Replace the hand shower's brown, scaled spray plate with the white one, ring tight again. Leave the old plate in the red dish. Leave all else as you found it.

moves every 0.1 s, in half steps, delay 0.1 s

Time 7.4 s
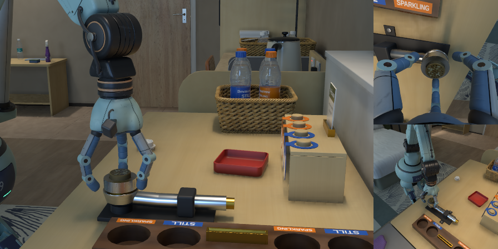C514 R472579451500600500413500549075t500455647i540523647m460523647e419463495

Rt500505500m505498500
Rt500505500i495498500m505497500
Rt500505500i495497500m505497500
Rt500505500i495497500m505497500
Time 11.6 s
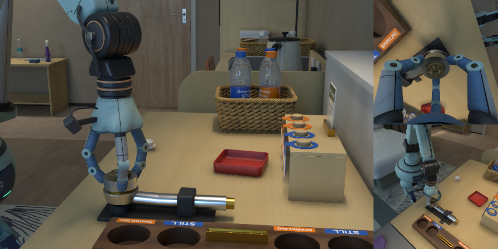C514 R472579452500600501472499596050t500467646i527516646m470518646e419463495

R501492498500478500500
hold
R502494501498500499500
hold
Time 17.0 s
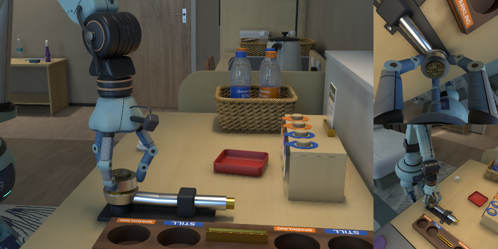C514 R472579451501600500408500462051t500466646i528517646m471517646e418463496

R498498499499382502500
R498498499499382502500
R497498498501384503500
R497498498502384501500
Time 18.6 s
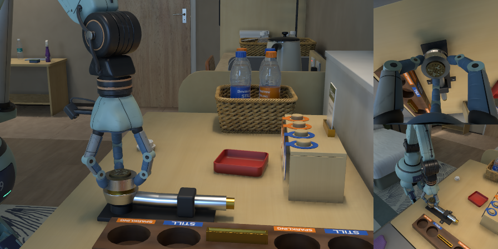C514 R472579452500600501568500574051t500467646i528518646m471518646e418463496

R499492497498384499500
R499492497498382499500
R499492497498382499500
R499492497498390499500i457471465m545473466
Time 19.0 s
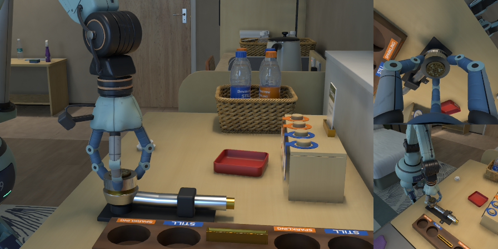C514 R472578452500600501496499600051t500467646i528517646m471517646e418463496

R499492497500434500500
R499492497500476500500
R498492499498496499500
hold
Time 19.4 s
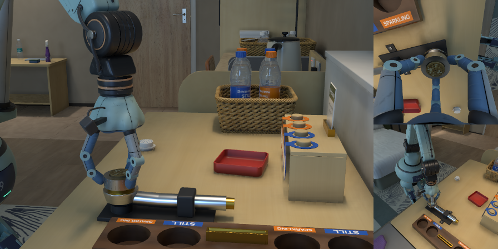C514 R472578452499600501437499578051t500467646i528517646m471517646e418463496

hold
R499496497t500531486i465476477m536478478
R499498497500504500500t500511497i486491495m514491495
R498498499500506500500t500499500i501500500m499500500
R498498499498514499500t500497500i502501500m498501500
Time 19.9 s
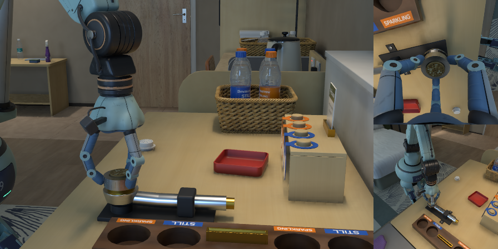C514 R472578452500600500437500578051t500466646i528517646m471518646e418463496

R501498498498552499500t500496500i504502500m497502500
R500500500501590498500t500495500i506503500m496502500
R500502500501606498500m496501500
R500500500500610500500
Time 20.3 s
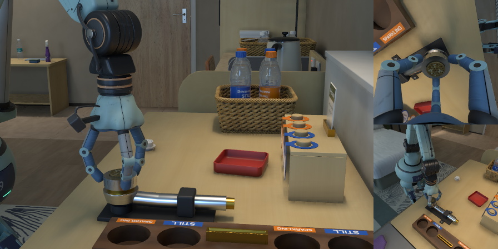C514 R472578451500600500470500596061t500461646i532519646m466520646e418463496

R500500500500610500500m499500500
R500500500500610500500
R500500500501610498500
R500500500501610498500
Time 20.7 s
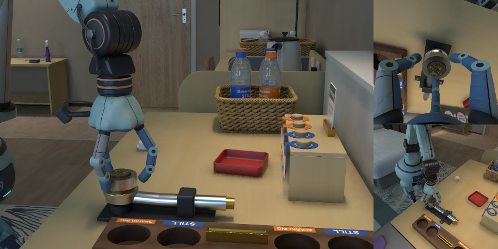C514 R472578451500600500551500586066t500459646i535521646m464521646e418463496

R500500500500610500500
R500500500500612500500
R500500500501610498500
R500500500501610498500
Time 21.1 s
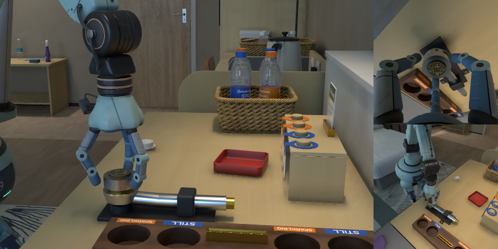C514 R472578451500600500595500530066t500459646i535521646m464521646e418463496

R500500500500610500500
R500500500500610500500
R500500500500610500500
R500500500501610498500
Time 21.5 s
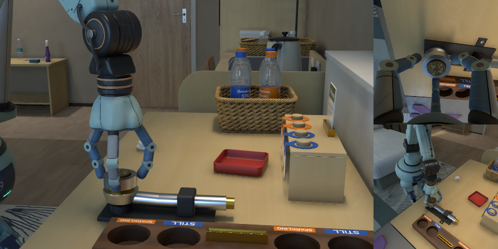C514 R472578451500600500580500440066t500459646i535521646m464521646e418463496

R500500500501610498500
R500500500500610500500
R500500500500608500500
R500500500498610499500
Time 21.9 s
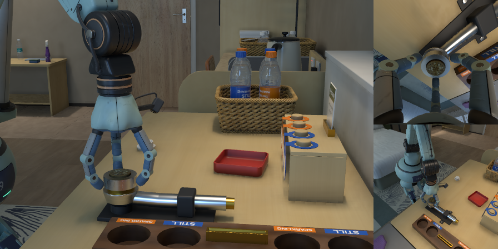C514 R472578451500600500509500400066t500459646i535521646m464521646e418463496

R500500500498612499500
R500500500501610498500
R500500500501610498500
R500500500500610500500
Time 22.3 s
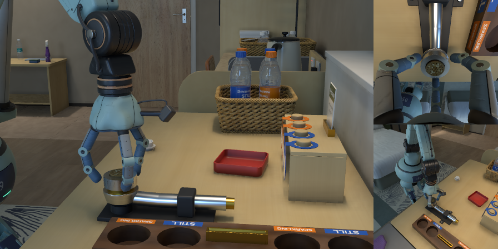C514 R472578451500600500432500427066t500459646i535521646m464521646e418463496

R500500500500608500500
R500500500500610500500
R500500500500610500500
R500500500498602499500
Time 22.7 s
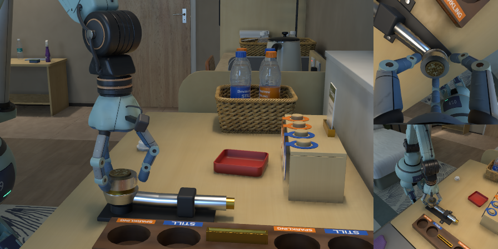C514 R472578451500600500400500502066t500459646i535521646m464521646e418463496

R500500500498564499500
R500500500500522500500
R500500500
hold
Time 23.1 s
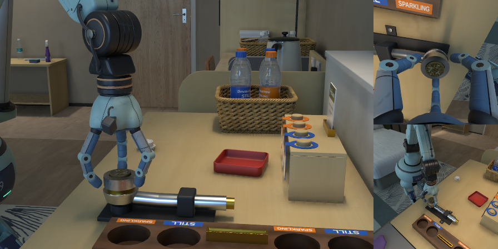C514 R472578451500600500413500549066t500459646i535521646m464521646e418463496

Rt500504500i497497500m504498500
hold
R500500500500498500500m504498500
Rt500504500i496498500m504498500
R500500500500496500500t500504500m501500500
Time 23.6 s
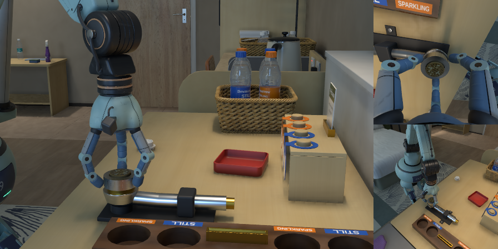C514 R472578451500600500413500548059t500462646i533519646m467519646e418463496

R500500500500490500500t500501500i496498500m499500500
R500500500500478500500t500499500
R500500500500440500500t500500501i501500500m501500500
R500500500500402500500t500516495i482490493m521489493
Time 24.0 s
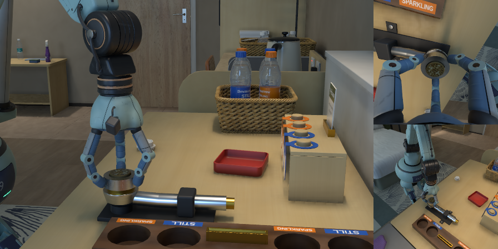C514 R472578451500600500410500543057t500464646i530517646m467519647e418463496

R500500500500386500500t500532487i465480480m538479480
R500498500500382500500t500541478i455473466m547473466
R499498502499382502500m545474467
R497498501499382502500
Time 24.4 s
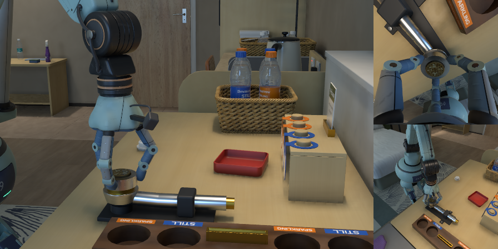C514 R472578451500600500408500462051t500466646i528517645m470517646e418463496

R497498501502382501500
R497498501502384501500
R497498501499382502500
R496498500499382502500
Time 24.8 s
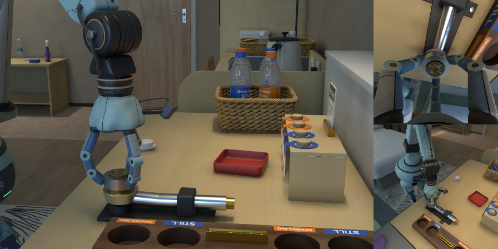C514 R472578452500600500472501404051t500466646i528517645m471517646e418463496

R497498498499382502500
R497498498500384500500
R497498498500382500500
R497498498499382502500
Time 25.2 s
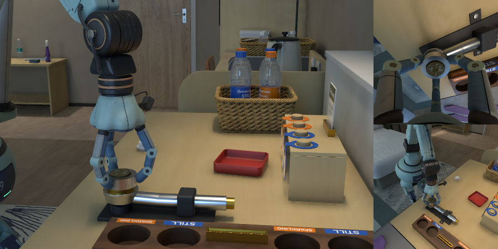C514 R473578452500600500548500412051t500466646i528517645m471517646e418463496

R497498498499382502500
R497498498499382502500
R498498496499384502500
R498496496499382502500
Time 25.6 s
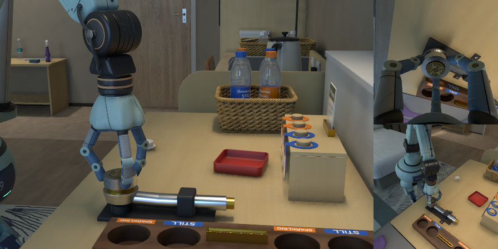C514 R472578452500600501600500493051t500467645i528517645m471518646e418463496

R498496496497382501500
R498496496498384499500
R498494496500384500500
R499494497499382502500
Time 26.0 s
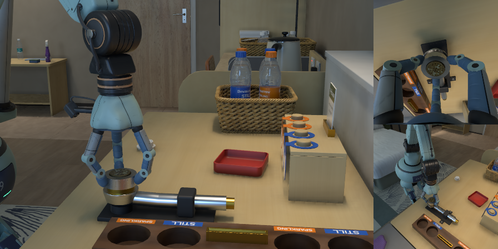C514 R472578452500600501568499574051t500467645i528517645m471518646e418463496

R499492497497382501500
R499492497498384499500
R499492497498382499500
R499492497498390499500t500538480i457472466
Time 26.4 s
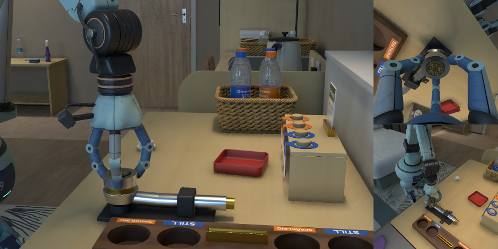C514 R472578452500600501485499599051t500466645i528517645m471517646e418463496

R499492497498432499500
hold
hold
hold
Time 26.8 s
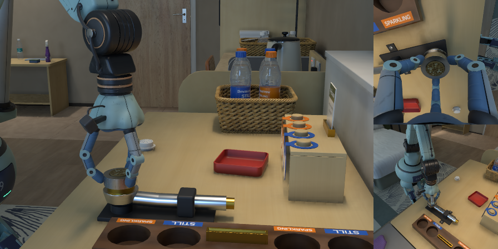C514 R472578452500600500437499578051t500466646i528517645m471517646e418463496

R499496497t500521492i475483487m526485488
R499498497t500499500i499500500m501500500
R501498498500506500500t500498500i502501500m498501500
R501498498500516500500t500496500i503502500m497502500
R500500500498548499500t500496500i503502500m497501500
R500500500498584499500t500497500i502501500
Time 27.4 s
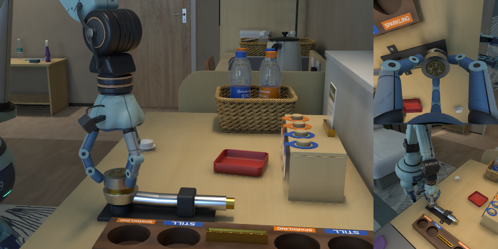C514 R472578451500600500440499580056t500464646i530518646m468519646e418463496

R500500500501600498500t500499500
R500500500501604498500i502501500
R500500500500602500500t500499500i503501500
R500500500500602500500t500499501i503501501m499501501
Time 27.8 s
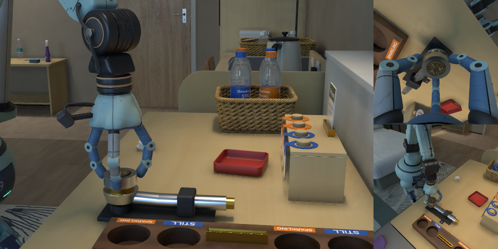C514 R472577451500600500508500600061t500461646i532520646m466520646e418463496

R500500500500602500500m499501500
R500500500500602500500t500499501
R500500500501604498500
R500500500501602498500
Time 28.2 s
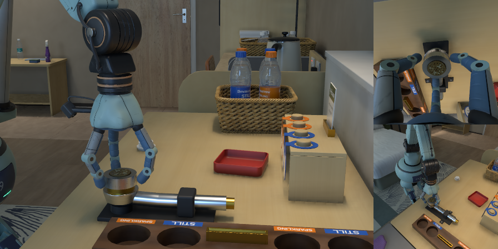C514 R472577451500600500569500573065t500460647i535521647m465521647e418463496

R500500500500602500500
R500500500500604500500
R500500500501602498500
R500500500501602498500
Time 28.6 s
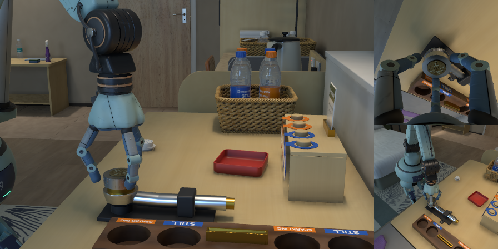C514 R472577451500600500600500493066t500459647i535521647m465521646e418463496

R500500500500604500500
R500500500500596500500
R500500500500558500500
R500500500500522500500
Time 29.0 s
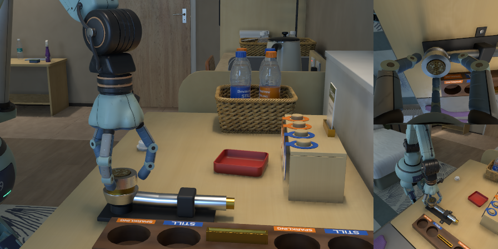C514 R472577451500600500567500426066t500459647i535521647m465521646e418463496

hold
hold
R500500500500498500500t500505500i496497500m504497500
hold
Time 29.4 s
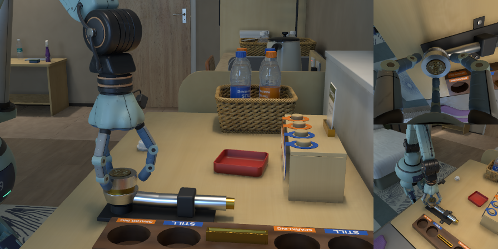C514 R472577451500600500560500420065t500459647i535521647m465521646e418463496

R500500500500498500500t500506500i496497500
R500500500500496500500t500506500i496497500m504498500
R500500500500490500500t500501500i500499500m504498500
R500500500500478500500m504498500
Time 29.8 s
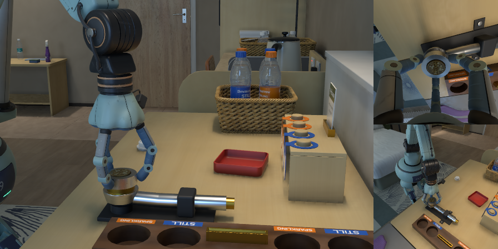C514 R472577452500600500562500422056t500465647i532519647m469518646e418463496

R500500500500440500500t500509497i491494497m508495498
R500500500500404500500t500526490i471483486m526485487
R500500500500388500500t500538481i456474471m541477472
R500498500500384500500t500541477i453471464m545474465
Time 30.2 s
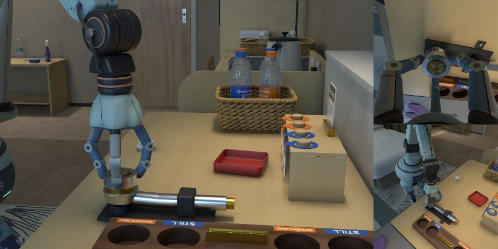C514 R472578451500600500593500464052t500467646i530519646m471516646e418463496

R500498500499382502500i454471465m545475466
R500498500499384502500
R500496500500384500500t500539478i455470465
R497496501500384500500
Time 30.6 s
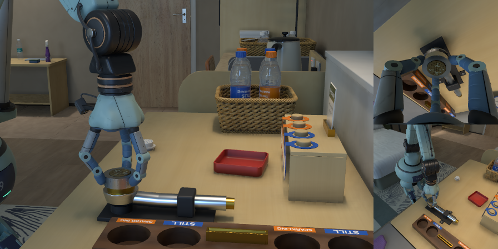C514 R472578451500600500587500549051t500468646i529520646m472516646e418463496

R497494501499384502500
R499494502499384502500
R499496502499384502500
R497498501499384502500
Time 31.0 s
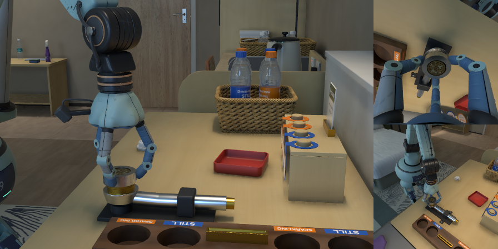C514 R472577451500600500517500599050t500468645i529520646m472516646e418462496

R497498501500384500500
R497498501500392500500
R498500499499432502500t500538479i456469465m546476466
hold
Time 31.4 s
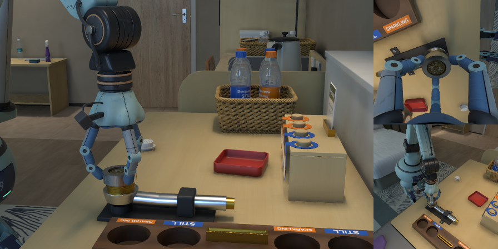C514 R472576452501600500441500581050t500468645i529520646m471516646e418462496

R496500500
hold
R497498498
R497486498
R496472502
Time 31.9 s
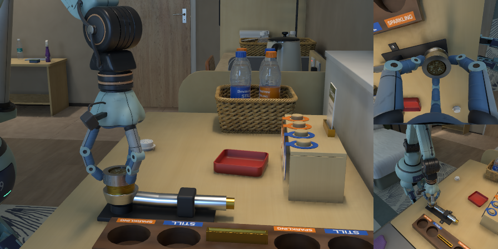C514 R472576452500600500437500578050t500468645i529519646m472517646e418462496

R499458523
R507458549
R513470581
R515494604
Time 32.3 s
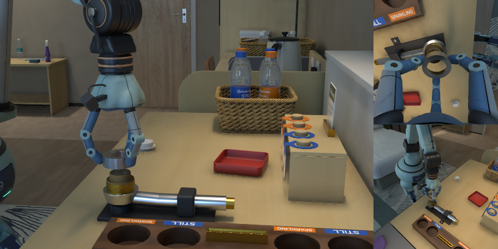C514 R473569457500600500437500578050t500468645i530519646m473517645e414458501

R514530601
R514562587
R510584556503500499500
R505592529
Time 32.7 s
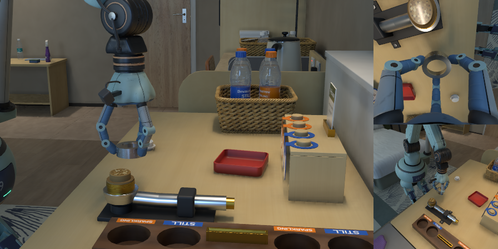C514 R476574478500600499437500578050t500468645i530519646m473517645e415456508

R501578513
R500554504
R499532502
R500516500
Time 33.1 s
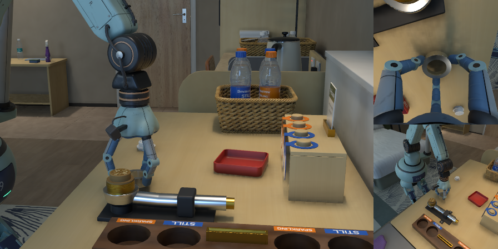C514 R476591482500600500437500578050t500468645i530519646m473517645e423463506

hold
hold
Rt500530487i463475478m536480478
Rt500511497i486490496m514492495
Rt500499500i501500500m499500500
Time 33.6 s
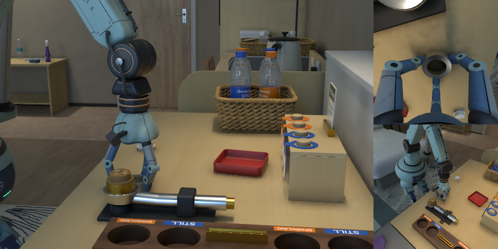C514 R476593482500600500438500578051t500467646i531519646m473517646e424464505

Rt500497500i502501500m498501500
Rt500496500i503502500m496502500
Rt500493500i505503500m493504500
Rt500493500m493503500
Rt500496500i502501500m495502500
